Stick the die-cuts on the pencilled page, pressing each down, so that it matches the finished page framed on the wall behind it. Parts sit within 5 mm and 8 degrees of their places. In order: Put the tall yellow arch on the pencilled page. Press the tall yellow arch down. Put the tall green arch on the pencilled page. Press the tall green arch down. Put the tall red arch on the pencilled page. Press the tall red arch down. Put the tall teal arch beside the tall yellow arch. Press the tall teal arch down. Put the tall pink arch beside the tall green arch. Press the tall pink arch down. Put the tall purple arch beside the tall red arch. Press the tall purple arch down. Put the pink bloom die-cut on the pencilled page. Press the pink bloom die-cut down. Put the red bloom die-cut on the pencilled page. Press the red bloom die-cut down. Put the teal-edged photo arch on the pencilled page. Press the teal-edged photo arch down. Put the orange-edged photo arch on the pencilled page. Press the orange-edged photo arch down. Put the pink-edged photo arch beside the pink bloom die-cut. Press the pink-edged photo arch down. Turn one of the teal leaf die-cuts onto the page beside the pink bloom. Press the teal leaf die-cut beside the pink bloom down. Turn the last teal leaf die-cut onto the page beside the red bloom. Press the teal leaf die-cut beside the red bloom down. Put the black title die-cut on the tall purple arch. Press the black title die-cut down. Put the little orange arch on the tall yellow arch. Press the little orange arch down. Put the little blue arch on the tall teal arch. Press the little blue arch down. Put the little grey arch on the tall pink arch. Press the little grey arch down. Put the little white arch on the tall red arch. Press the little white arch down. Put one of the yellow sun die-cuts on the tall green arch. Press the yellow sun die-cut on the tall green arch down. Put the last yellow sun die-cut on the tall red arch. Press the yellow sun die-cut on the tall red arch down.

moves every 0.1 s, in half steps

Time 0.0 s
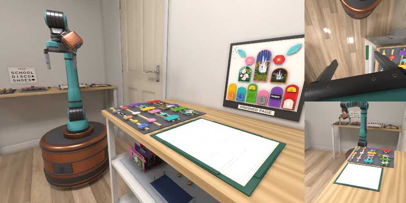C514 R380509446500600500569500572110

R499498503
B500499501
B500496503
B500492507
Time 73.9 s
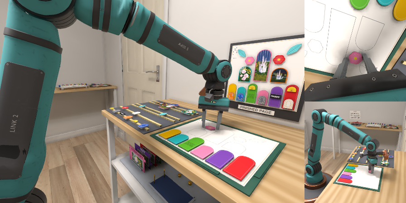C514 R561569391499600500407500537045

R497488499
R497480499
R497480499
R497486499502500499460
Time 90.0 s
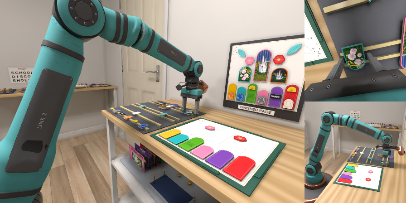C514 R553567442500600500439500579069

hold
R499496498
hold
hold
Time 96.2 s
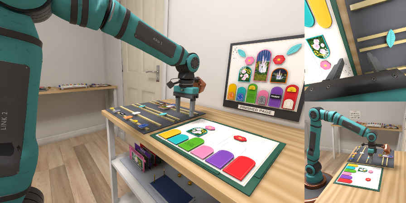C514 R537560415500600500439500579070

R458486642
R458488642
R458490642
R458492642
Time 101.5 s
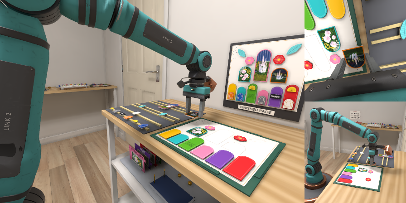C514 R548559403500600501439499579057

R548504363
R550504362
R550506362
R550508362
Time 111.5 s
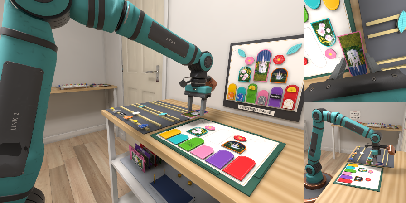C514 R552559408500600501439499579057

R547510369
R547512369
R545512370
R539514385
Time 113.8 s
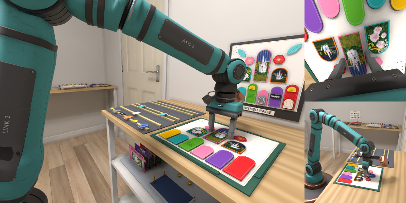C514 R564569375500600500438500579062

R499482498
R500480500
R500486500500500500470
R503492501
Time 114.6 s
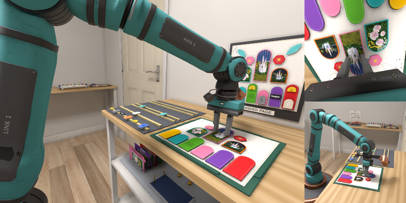C514 R565567376500600500438500579032

R497510499
hold
R497502499
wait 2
R499488498
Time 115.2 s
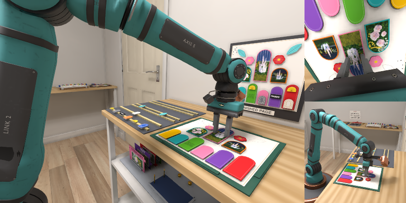C514 R565568375500600500438500579032

R495476503
R482468520500502500500
R461468541500504500505
R438474568500506500500
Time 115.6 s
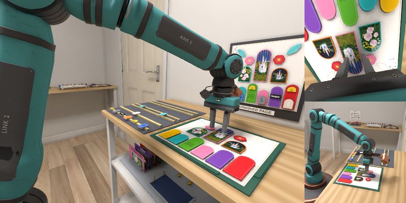C514 R561564379500600500439500579037

R423478586500506500500
R414480599502506499500
R410482603502506499500
R410484603502506499500
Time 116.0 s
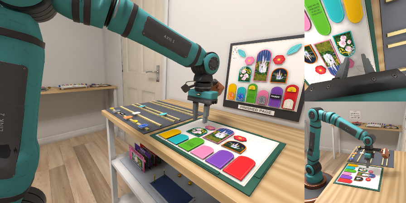C514 R550562393500600500442500581037

R410484603500506500500
R410486603501506502500
R410488603501506502500
R408488604501506502500
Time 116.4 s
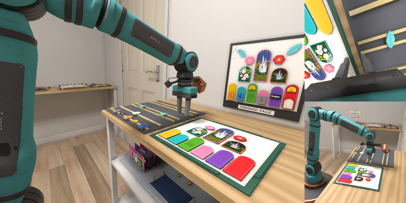C514 R535560410500600500445500583037

R408490604500506500500
R410492603502506499500
R410494603503506501500
R410494603503506501500
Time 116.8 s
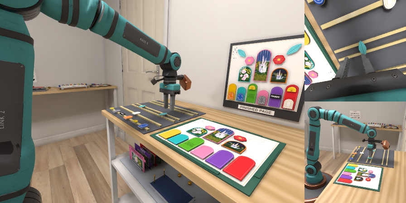C514 R519559429500600500448500585037

R410496603501506502500
R411498605500506500500
R411498605501508502500
R410500603
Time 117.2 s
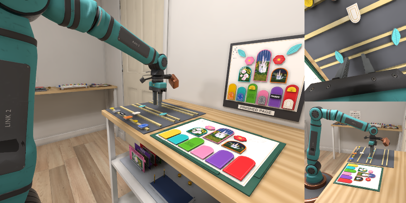C514 R506559444500600499450501587037

R410502603501506502500
R410504603502506499500
R411506602502506499500
R422506589502506499500
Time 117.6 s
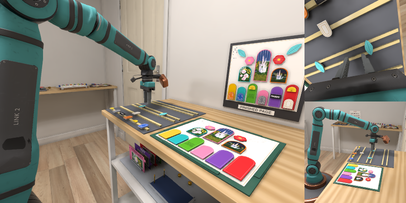C514 R490560464501600500454500589037

R437508571501506502500
R461504544
R480502521
hold
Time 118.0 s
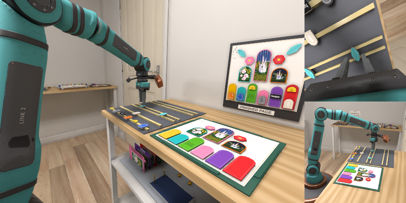C514 R484561471500600500456500590037

R497498499
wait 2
R499514498
R499532498
R499538498
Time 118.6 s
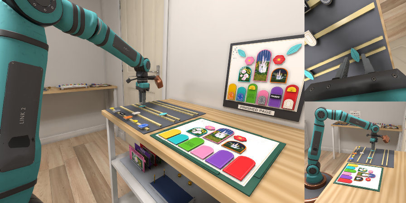C514 R484563471500600500456500590037

R499530498
R499516498
hold
hold
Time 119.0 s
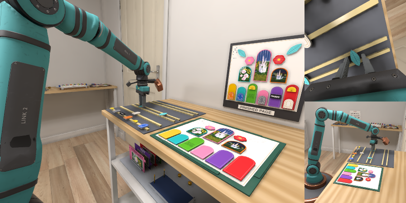C514 R484567471500600500456500590037

hold
R497496499500500500483
hold
hold
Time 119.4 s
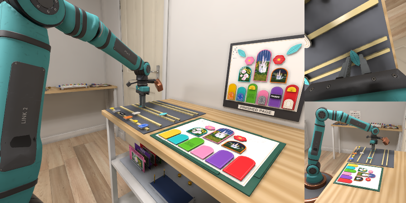C514 R484567471500600500456500590025

hold
hold
R499498498500500500495
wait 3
R499484498
R502474496
R519466482502492499500
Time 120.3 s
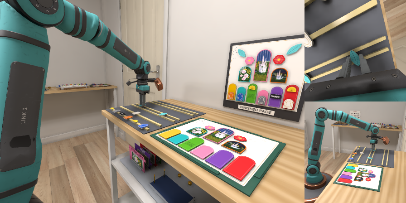C514 R484565471499600500456500590025

R541470463500484500500
R567476440500476500500
R586478425500474500500
R599482415499472498500
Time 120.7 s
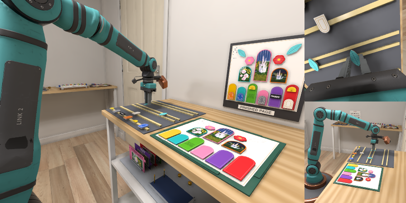C514 R495561462499600500445499583025

R603482410499472498500
R603486410499472498500
R603488410499474498500
R603492410500474500500
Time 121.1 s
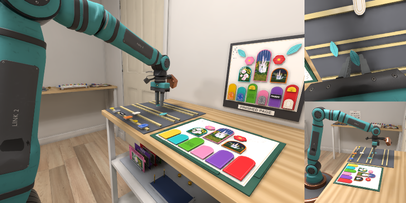C514 R512559447499600500433500574025

R603494410499472498500
R604496412500472500500
R604496412499472498500
R604500412499474498500
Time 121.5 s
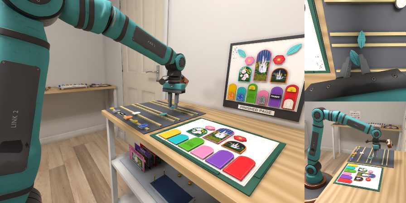C514 R529559433499600500422499562025

R603504410499474498500
R601508411499474498500
R601508411500472500500
R601510411500472500500
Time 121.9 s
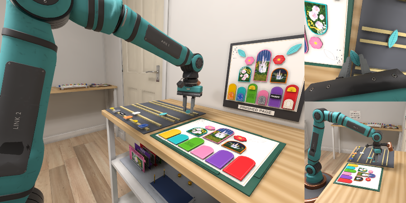C514 R544560421500600500414500551025

R599514412500472500500
R589516423499472498500
R571514438499474498500
R542510462499482498500
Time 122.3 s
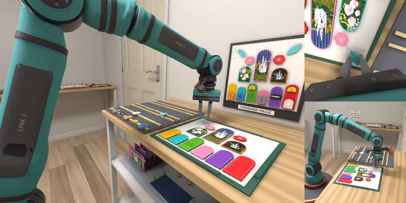C514 R559563408499600500407499537025

hold
R505498493
hold
hold
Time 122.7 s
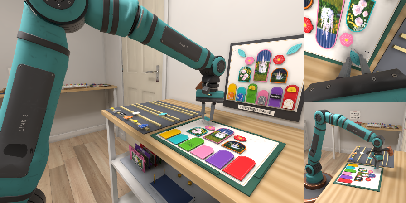C514 R562564405500600500406500533025

hold
R498508501
R498520501
R498526501
R498524501
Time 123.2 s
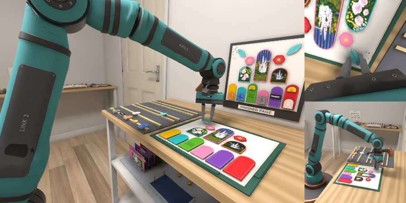C514 R562567406500600500406500533025

hold
R497506499500500500510
R497500499500500500507
hold
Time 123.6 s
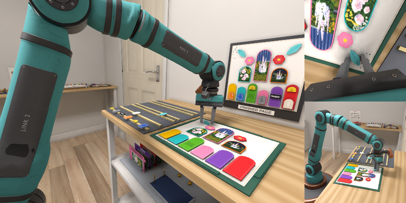C514 R562569406500600500406500533032

hold
R499494498
R499486498
R499480498
R497480499
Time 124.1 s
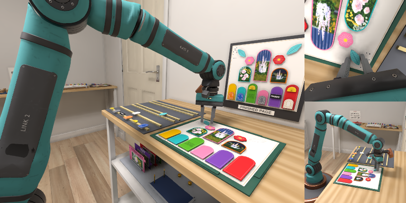C514 R562568406500600500406500533032

R496486498502500499468
hold
R498498497
R499502498
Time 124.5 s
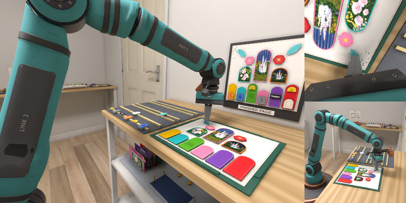C514 R562566406500600500406500533000

R499508498
R499510498
R499510498
R499506498
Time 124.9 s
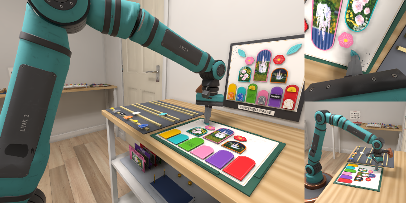C514 R562568405500600500406500533000

R497502499
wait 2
R497488499
R494474501
R476464510500506500500
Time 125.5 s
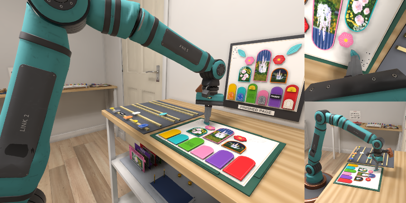C514 R562567406500600500406500533000

R451460524500514500538
R422464541500520500500
R401466553500520500500
R388472558500520500500
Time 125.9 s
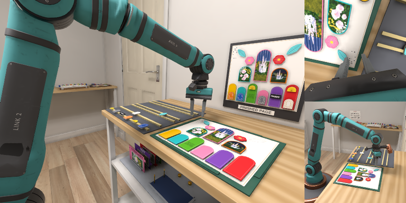C514 R552562411500600500409500541038

R385476560500520500500
R385484560500522500500
R385488560500522500500
R385496560500522500500
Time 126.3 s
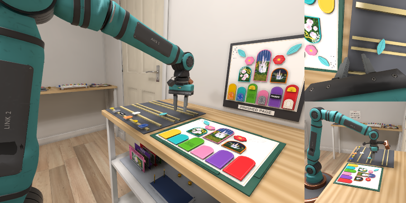C514 R534559421500600500415500552038

R388502558501520502500
R401508553503520501500
R420512542503520501500
R448508526
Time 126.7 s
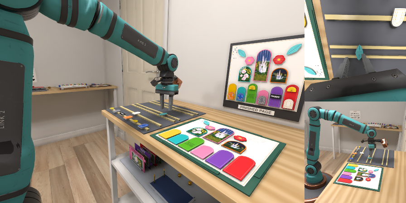C514 R518560430500600500421500562038

R474504511500508500500
hold
hold
hold
R498514501
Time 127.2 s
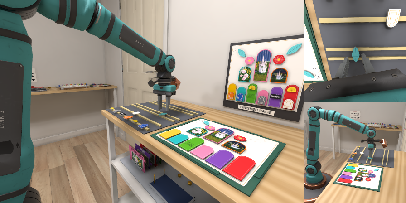C514 R514561431500600500424500564038

R497530502500502500500
R497538502
R497530499
R497516499
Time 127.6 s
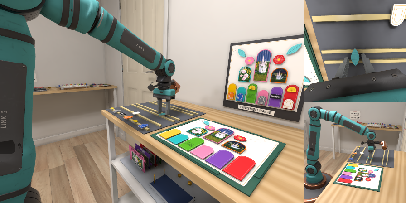C514 R514567432500600500424500565038

hold
R497500499
hold
R499498498500500500482
hold
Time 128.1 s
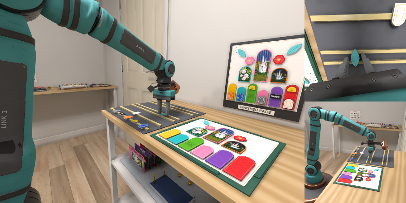C514 R514567432500600500424500565028

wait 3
R497496499500500500495
hold
hold
R497486499
R501474495
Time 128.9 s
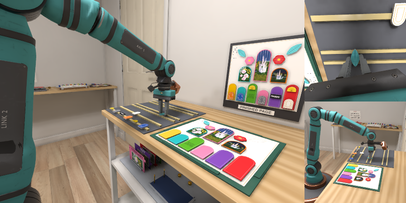C514 R514567432500600500424500565025

R518468480502508499500
R541470463502518499500
R567476440500524500500
R586478425500526500500
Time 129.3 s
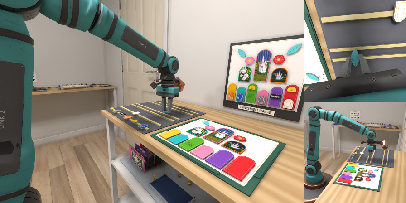C514 R520562427500600501429499571025

R599480415500526500500
R601482411499528498500
R603486410499528498500
R603488410499528498500
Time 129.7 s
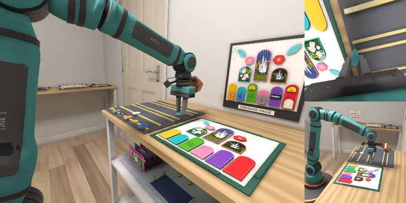C514 R536560413499600501441499581025

R603490410499526498500
R603492410499526498500
R603496410497526499500
R603498410497528499500
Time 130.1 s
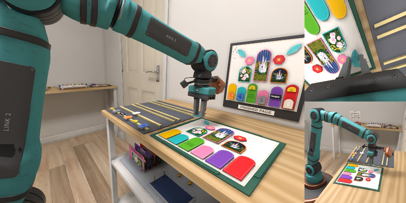C514 R553559399500600501454499589025

R604502412499528498500
R603504410499528498500
R603506410499526498500
R603508410499526498500
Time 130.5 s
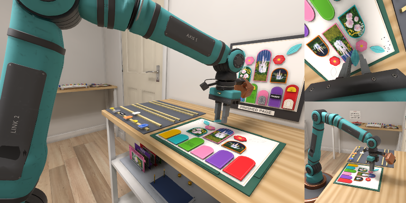C514 R570560385500600501469499595025

R603512410499526498500
R600514414499528498500
R588516424500528500500
R569516439500526500500
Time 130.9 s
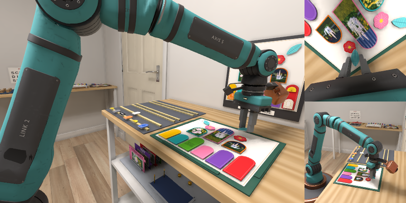C514 R585562372500600500482500598025

R542510462500518500500
hold
R505498493
R499496498499500498500
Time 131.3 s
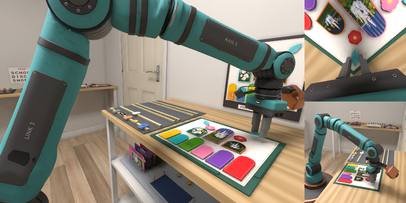C514 R593564366500600500491499600025

hold
hold
R497510499
R497522499
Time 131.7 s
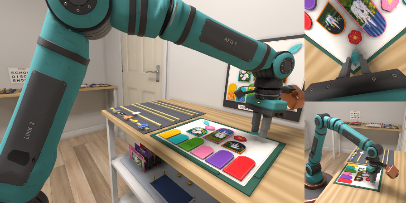C514 R593564366500600500491500600025

R497528499
R497524499
hold
R499504498500500500510
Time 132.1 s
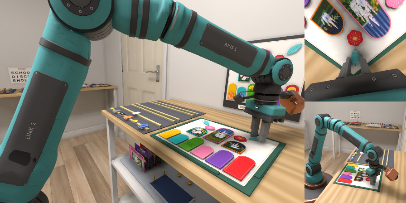C514 R593568366500600500491500600025

R499498498500500500507
hold
hold
R497494499
R497486499
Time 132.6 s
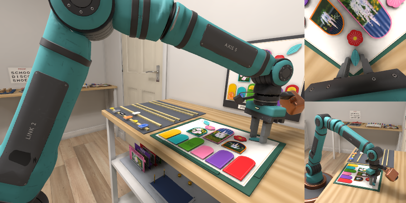C514 R593569366500600500491500600032

R497480499
R497480499
R499486498500500500468
hold
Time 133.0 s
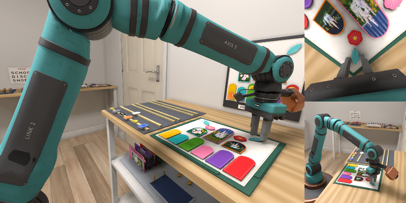C514 R593566366500600500491500600022

R499498498
R499502498
R497506499
R497510499
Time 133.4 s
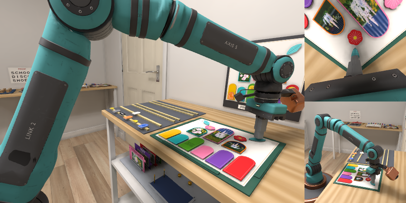C514 R593567366500600500491500600000

R497510499
R499506498
R499502498
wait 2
R499488498
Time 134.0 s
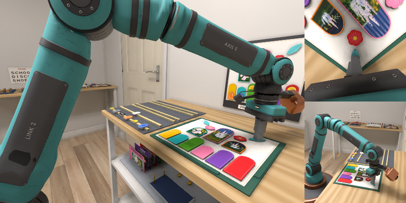C514 R593568366500600500491500600000

R494476501
R472468512500494500500
R443468526500490500540
R408474542500486500540
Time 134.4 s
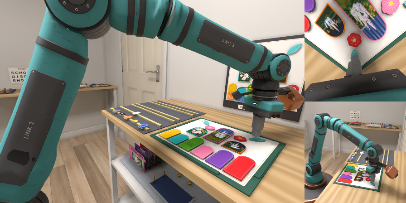C514 R591565367500600500490500599000

R386478555500484500540
R369480562502484499523
R364482565502484499500
R364484565500486500500
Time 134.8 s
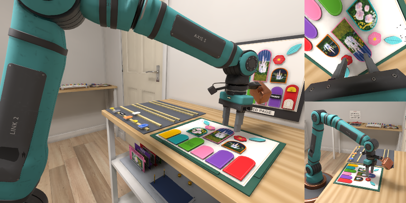C514 R571562377500600500480500598050

R364486565500486500500
R364486565500484500500
R364486565501484502500
R364488565501484502500
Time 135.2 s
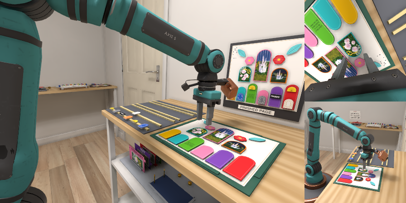C514 R551560386501600500473501596050

R364490565501486502500
R364492565501486502500
R364492565501484502500
R364492565501484502500
